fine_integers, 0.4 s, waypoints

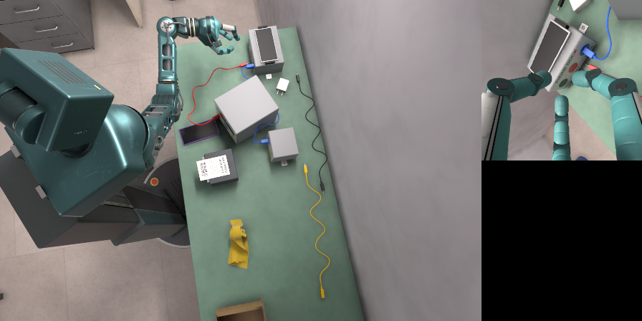R 549 254 194, 61 -35 -71, -62 35 -70, 30, tips 0 -23 153, 21 12 152, -20 12 152. Base. Camera 177 -294 1253, 12 16 -98, 80 -60 0
54878,25413,19361,-13096,22425,-9268,3009,0,-2297,15293,2051,1184,15191,-2026,1170,15235,0,0,0

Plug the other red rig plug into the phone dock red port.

54897,25457,9061,-13094,22420,-9267,2977,0,-2306,15292,1976,1166,15179,-2032,1180,15230,-4,0,-1
